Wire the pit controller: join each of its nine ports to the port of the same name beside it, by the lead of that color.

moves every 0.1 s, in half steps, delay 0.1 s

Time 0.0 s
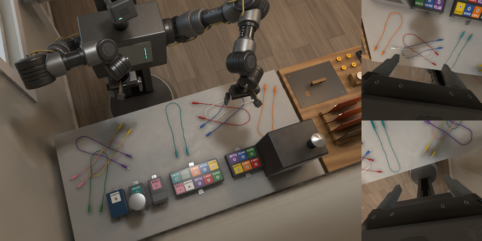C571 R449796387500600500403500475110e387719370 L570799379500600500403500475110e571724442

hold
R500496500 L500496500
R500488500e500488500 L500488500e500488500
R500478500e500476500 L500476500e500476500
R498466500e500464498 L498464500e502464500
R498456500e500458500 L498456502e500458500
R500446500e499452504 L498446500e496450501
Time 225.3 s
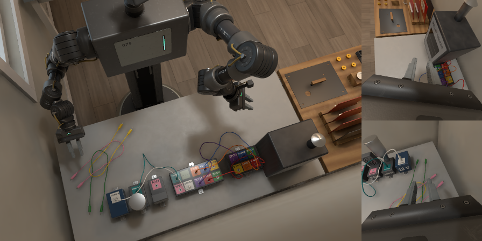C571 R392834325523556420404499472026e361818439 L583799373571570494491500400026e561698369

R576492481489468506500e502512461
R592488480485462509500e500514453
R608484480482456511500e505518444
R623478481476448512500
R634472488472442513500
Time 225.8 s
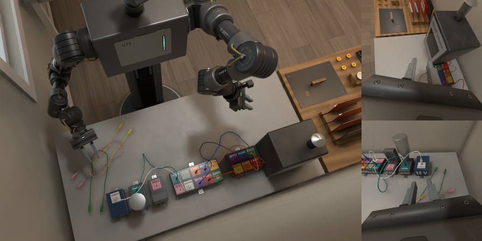C571 R414832320543549424418487445026e363822429 L583799373571570494491500400026e561698369

R643468496466436514500e511518419
R651462507458432517500e509514411
R654458521452428518500e510510405
R652458533446426519500e513506398
R648458548440424518500e515500394
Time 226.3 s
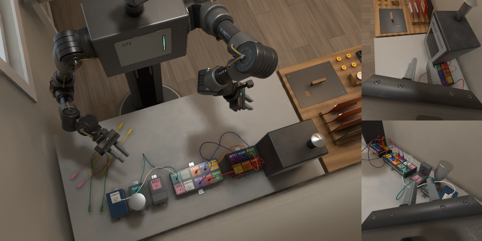C571 R451823321575535444462454420026e366827408 L583799373571570494491500400026e561698369

R640464562434420519500e516494390
R628470576428418518500e515484386
R612478587424416517500e515476382
R591492596423416515500e515468384
R569506598421416513500e513460384
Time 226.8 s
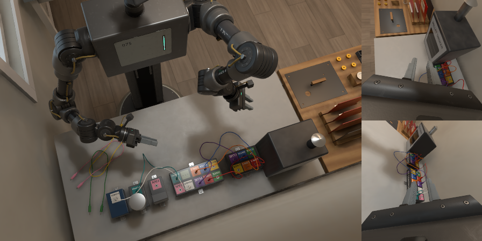C571 R483816338595528486520412456026e371825381 L583799373571570494491500400026e561698368

R547520600420414509500e511450387
R522534594420414507500e510442391
R502542583424416505500e511436397
R488544575427416500500e516432400
R483536566432420493500e519430408
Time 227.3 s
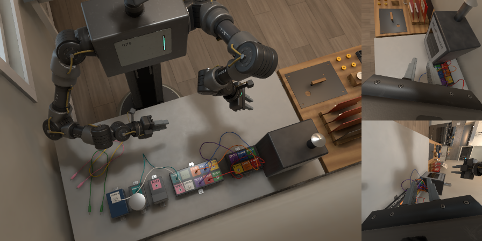C571 R491822361586542530528413540026e374813354 L583799373571570494491500400026e561698369

R481528558437422486500e526428414
R478526550442426483500e527426420
R469528542446426483500e528422426
R459530531448430482500e525420433
R448532517453432484500e523418441
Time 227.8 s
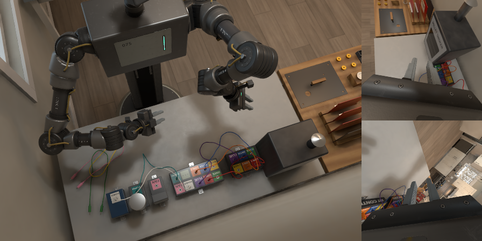C571 R484831374561557555471451582026e381791330 L583799373571571494491500400026e561698369

R440534506457434485500e520418448
R437534496463438486500e517418455
R433532489467442487500e513418459
R430528479470446489500e510420466
R427524474474450490500e508424472
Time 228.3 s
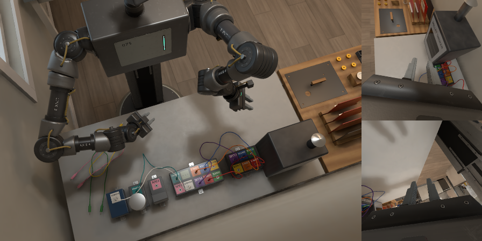C571 R468839373538570560427482566026e384771319 L583799373571570494491500400026e561698368

R428520470479454493500e506428477
R430516467481458495500e505432481
R436510468483464495500e504436485
R440508468485468494500e502442489
R446504471489472496500e503450491
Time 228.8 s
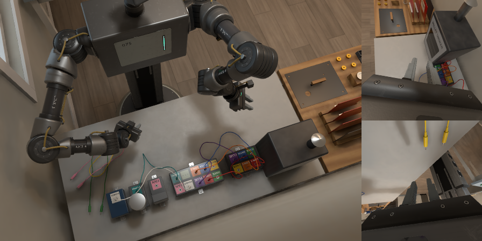C571 R453843366523578559409495542026e385757315 L583799373571571494491500400026e561698368

R451502472491476497500e501458494
R458502477492480499500e499464496
R466500479494484499500e500466498 L500498500
R475500486496488499500e504474497
R484498490498492498500
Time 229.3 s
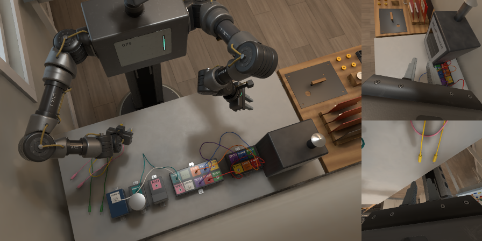C571 R442843360514581556403500524026e384745314 L583799373571571494491500400026e561698369

R491500495498494500500
hold
R498500500
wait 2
R500500500
hold
R500510500
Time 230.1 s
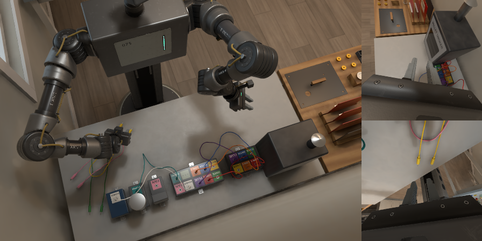C571 R440843359512582556402500521026e384744314 L583799373571571494491500400026e561698369

R500532502e493542505
R500556502
R500574500
R502574500
R502558500
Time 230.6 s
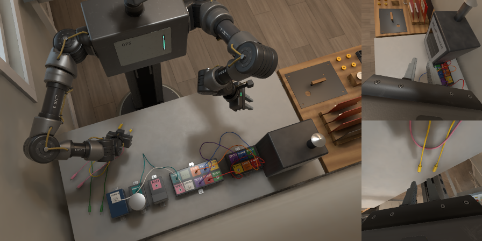C571 R440857359512582556402500521026e386757315 L583799373571570494491500400026e561698368

R500538500
R500518500
hold
hold
hold
hold
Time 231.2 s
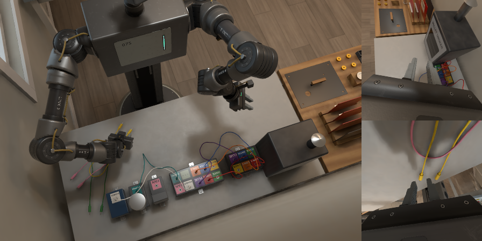C571 R440862359512582556402500521026e387760316 L583799373571571494491500400026e561698368

R500500500500500500508
hold
hold
hold
R501506506
R506524521
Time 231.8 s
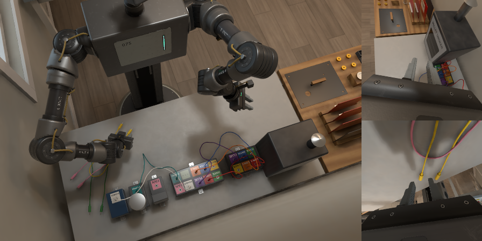C571 R440862359512582556402500521034e387761316 L583799373571571494491500400026e561698368

R508540533
R508544533
R506534521
R502520510
hold
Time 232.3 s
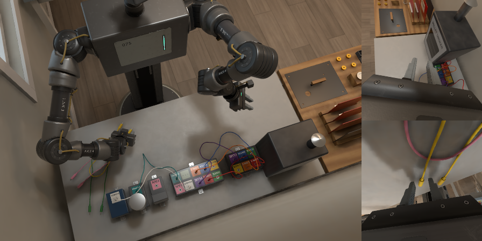C571 R442871365512582556402500521034e390769317 L583799373571571494491500400026e561698368

R500500500
R500498500500500500466
hold
hold
hold
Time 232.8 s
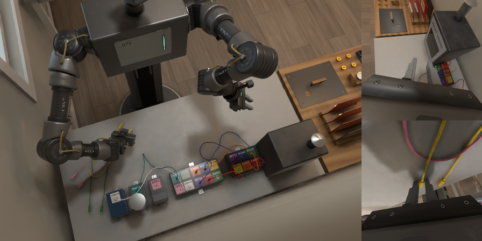C571 R442871365512582556402500521012e390769317 L583799373571571494491500400026e561698368

hold
hold
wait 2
R503476495498504502500
R504450489497508507500
R507426481497512509500
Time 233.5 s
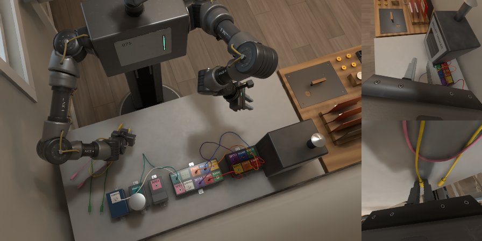C571 R442868365512582555403499523011e389765317 L583799373571571494491500400026e561698368

R509416478497514509500
R510406476496516511500e493422485
R510402476494518513500
R512400476494520515500
R513396471493526517500
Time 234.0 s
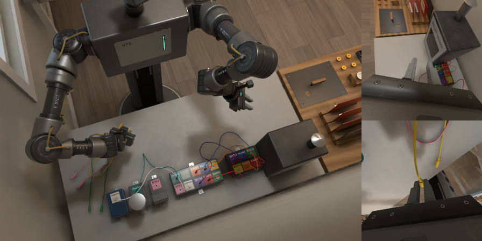C571 R444846359512586550407491536011e387747314 L583799373571570494491500400026e561698369

R513394467490532522500
R514390465488538524500
R516386465488542524500e507394507
R516384463486546523500
R516384463486546523500
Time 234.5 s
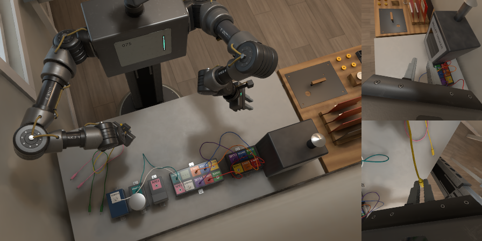C571 R448818350509592539426480564011e387722315 L583799373571571494491500400026e561698369

R516382463485548521500
R514384463485548519500
R514384461485548517500e504402538
R514384461485550517500e509402543
R516382461484550515500
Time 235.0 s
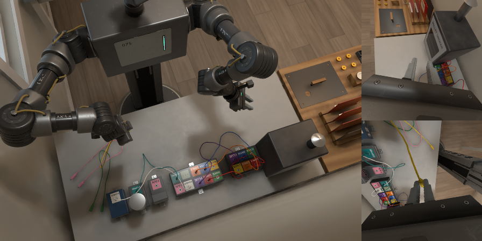C571 R451789341506597523462481590011e388698323 L583799373571570494491500400026e561698369

R516382461482550513500
R514382461482550511500
R514384461482548511500e519420556
R512388463483546509500e524412569
R509410472487538506500e523426563
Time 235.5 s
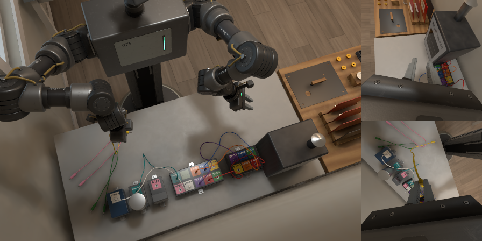C571 R455759331502600507505493600011e392677337 L583799373571570494491500400026e561698369

R507436481488528504500e517446550
R504468489494514501500e511472527
hold
R499500496
R497502496500500500500
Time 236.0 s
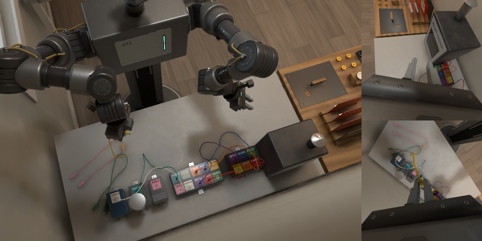C571 R456748327500600500522500598011e394670343 L583799373571571494491500400026e561698369

hold
R500500502
hold
R500500502
R498500502
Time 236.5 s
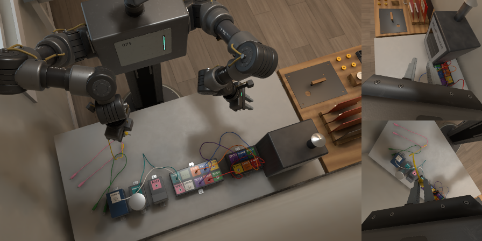C571 R456748327500600500522500598011e394670343 L583799373571571494491500400026e561698369

hold
hold
hold
R502476500500498498500
R502450498499496496500
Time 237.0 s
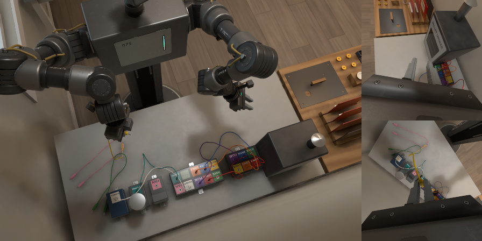C571 R456748327500600500522500598011e394670343 L583799373571571494491500400026e561698369

R503424495501490494500
R503408495500486490500
R505394493502480486500
R505388491501474480500
R506386487500468476500e491466554
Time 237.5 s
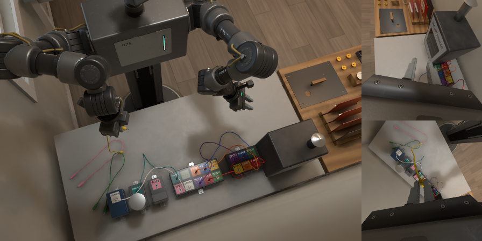C571 R457727326509600501510498600011e391662354 L583799373571571494491500400026e561698369

R504388487498468476500
R505408491497474480500
R503436495496482487500
R504468497499490492500
R502488498
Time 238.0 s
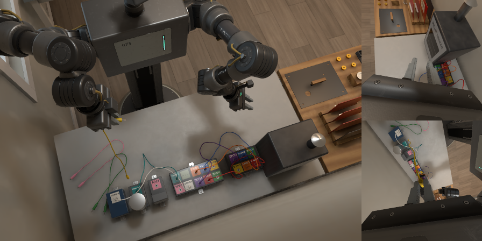C571 R457704324525597503488500599011e392656364 L583799373571570494491500400026e561698369

hold
hold
hold
hold
hold
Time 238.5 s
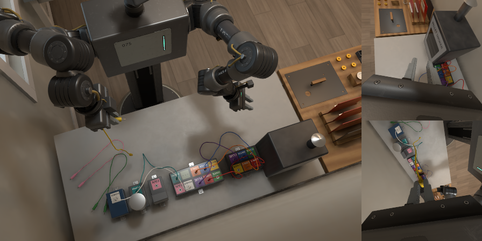C571 R458704323526596504487500599011e392656363 L583799373571571494491500400026e561698369

hold
hold
hold
hold
hold
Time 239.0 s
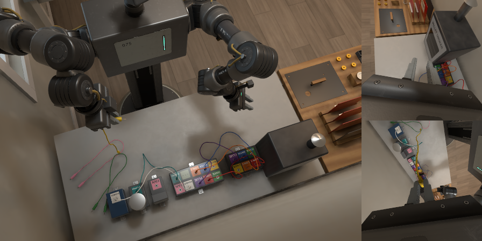C571 R458704323526596504487500599011e392656363 L583799373571571494491500400026e561698369

hold
hold
hold
hold
hold
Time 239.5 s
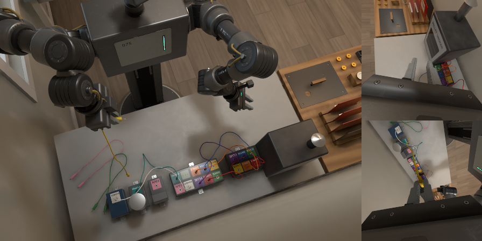C571 R458704323526596504487500599011e392656363 L583799373571571494491500400026e561698369

hold
hold
hold
hold
hold
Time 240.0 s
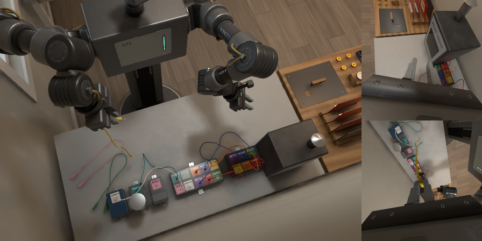C571 R458704323526596504487500599011e392656363 L583799373571571494491500400026e561698369

hold
hold
hold
hold
hold
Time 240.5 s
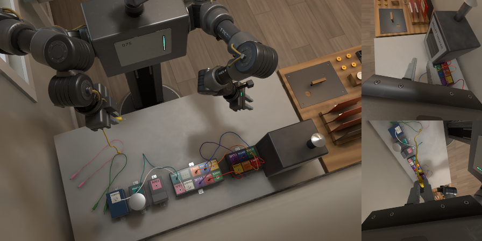C571 R458704323526596504487500599011e392656363 L583799373571571494491500400026e561698369

hold
hold
hold
hold
hold
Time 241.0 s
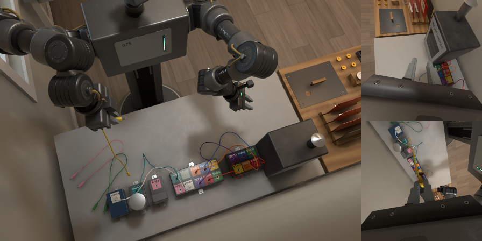C571 R458704323526596504487500599011e392656363 L583799373571571494491500400026e561698369

hold
hold
hold
hold
hold
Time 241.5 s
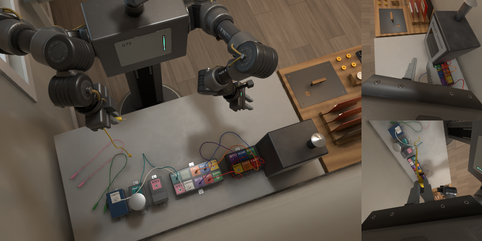C571 R458704323526596504487500599011e392656363 L583799373571571494491500400026e561698369

hold
hold
hold
hold
hold
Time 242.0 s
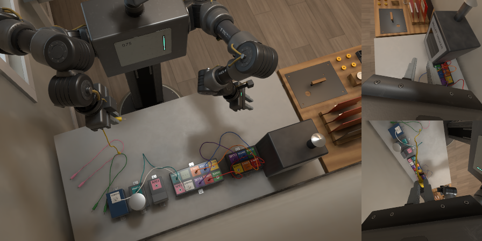C571 R458704323526596504487500599011e392656363 L583799373571571494491500400026e561698369

hold
hold
hold
hold
hold
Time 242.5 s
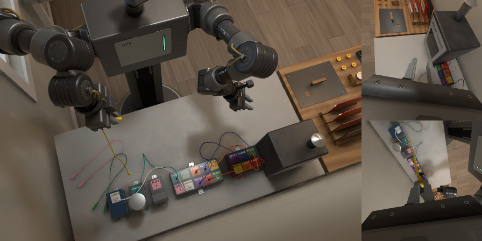C571 R458704323526596504487500599011e392656363 L583799373571571494491500400026e561698369

hold
hold
hold
hold
hold
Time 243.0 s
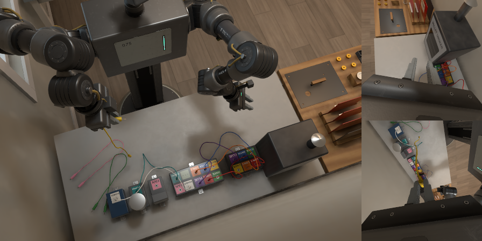C571 R458704323526596504487500599011e392656363 L583799373571571494491500400026e561698369

hold
hold
hold
hold
hold
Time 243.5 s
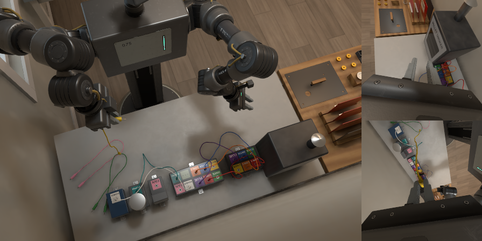C571 R458704323526596504487500599011e392656363 L583799373571571494491500400026e561698369

hold
hold
hold
hold
hold
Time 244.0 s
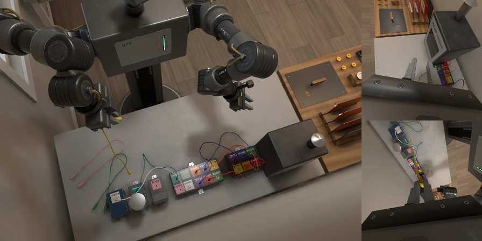C571 R458704323526596504487500599011e392656363 L583799373571571494491500400026e561698369

hold
hold
hold
hold
hold
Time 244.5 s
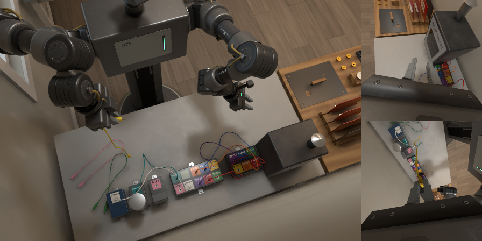C571 R458704323526596504487500599011e392656363 L583799373571571494491500400026e561698369

hold
R518510513502512500500
R541520528504522497500
R560530541505532495500
R569534547507538493500
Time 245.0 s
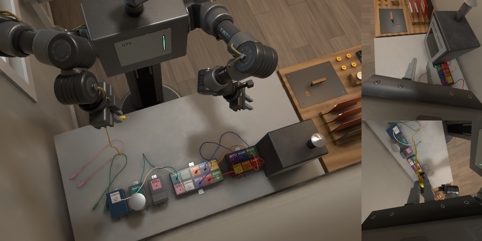C571 R463707327527596503497498600011e390659358 L583799373571571494491500400026e561698369

R575540548509544492500
R577548548511550490500
R576564542514558487500
R572582532518566485500
R563604516523574482500e525558431
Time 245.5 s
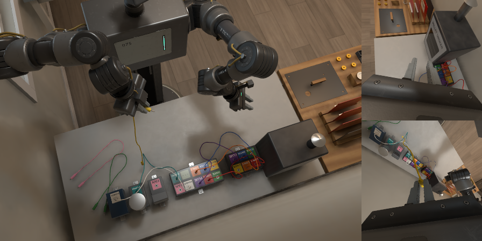C571 R481719338534594497538489592011e395669345 L583799373571571494491500400026e561698369

R553620501525580480500e523566429
R543636489529584479500e522578427
R535642482533584476500e525588429
R533646478534584474500e527596431
R533648480536584474500e531602434
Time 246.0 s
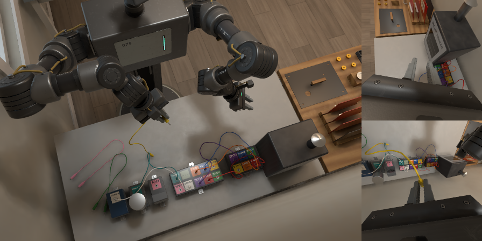C571 R493751337547588491582461541011e401688327 L583799373571571494491500400026e561698369

R537646480538582473500e539608441
R541646479542582471500e542620446
R551640477544580470500e547630454
R561636476544576470500e546638462
R573632474545574468500e550648473
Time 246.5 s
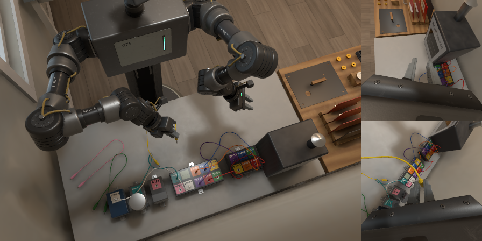C571 R504785332559579484572440466011e412718314 L583799373571571494491500400026e561698369

R582626472545572466500e546654486
R590618471547568466500e542656499
R596610470547564466500e542648511
R600608469549562465500
R601608471549560465500
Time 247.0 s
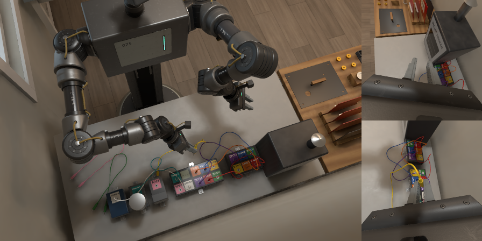C571 R527815325568569477519453414011e424755315 L583799373571571494491500400026e561698369

R599608471549558463500
R591610475549554463500e547632561
R562610481539542469500e535612561
R533606490529530477500e521592555
R510588496518518487500
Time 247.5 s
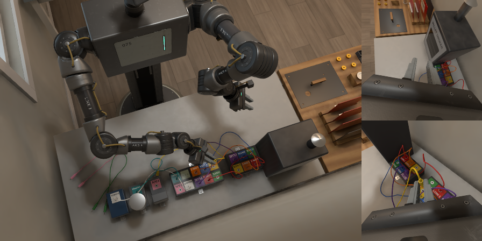C571 R547841319575560471469492405011e433785328 L584799373571571494491500400026e561698369

R502568500511510492500
R498546500503504495500
R500534502
R500520502
R500512502500500502500
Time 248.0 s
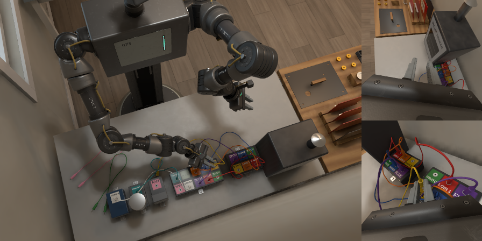C571 R548854318577556469462500407011e434793334 L583799373571570494491500400026e561698369

R500510502
hold
hold
hold
R500510502
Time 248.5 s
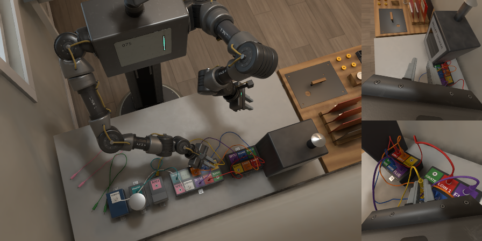C571 R548855318576557469462500408011e435793334 L583799373571570494491500400026e561698369

R500518502
R502526502
R503526504
R501530504
R501534504
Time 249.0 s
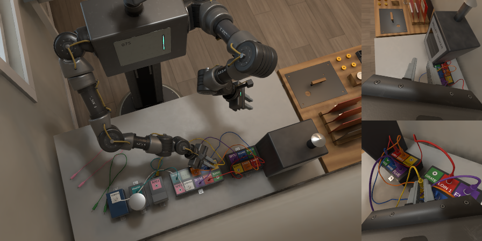C571 R548856318577556468462500408011e435794335 L583799373571570494491500400026e561698369

hold
hold
R501534504
R501536504
R501538504
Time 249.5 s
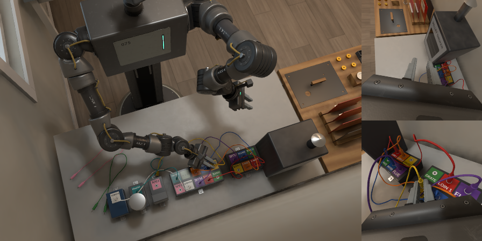C571 R548857318578554468462500408011e435796336 L583799374571570493491499400026e561698368

R501536504
hold
hold
R501516504e507490495
R501500504e504482487
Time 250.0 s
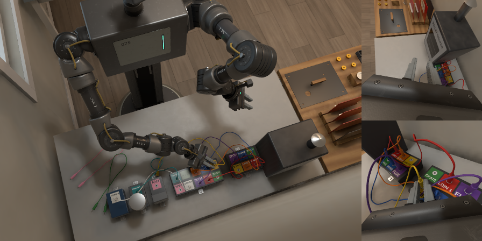C571 R548857318577554468462500408011e435795336 L583799374571570493491499400026e561698369

R501496504
hold
hold
hold
hold
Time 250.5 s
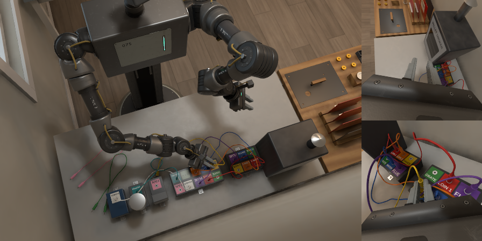C571 R548857318576557469462500407011e435794334 L583799373571571494491500400026e561698369

hold
R503498504
R502500502500498500510
R502500502500498500506
hold
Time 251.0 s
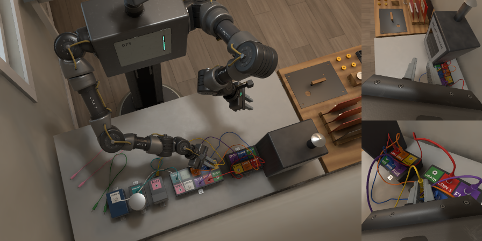C571 R548857318576557469463500407019e436794334 L583799373571570494491500400026e561698369

hold
R498500498
R496494501
R496488501
R498490500
